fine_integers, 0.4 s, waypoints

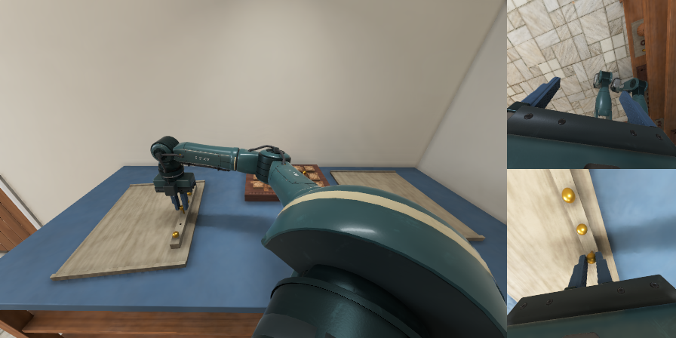R 530 -328 65, 0 0 -100, -84 -54 0, 17. L 300 280 148, 1 1 -100, 0 -100 -1, 110. Base. Head -57 30. Camera 78 -76 472, 47 -73 -50, -84 -54 0
53007,-32781,6512,27494,-15128,-4,1662,29975,27972,14805,-31351,-7,-137,11000,0,0,0,-9986,5215

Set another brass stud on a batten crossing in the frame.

52491,-33682,9891,27489,-15127,-13,900,29975,27991,14823,-31351,-6,-137,11000,-16,-11,0,-9957,5203
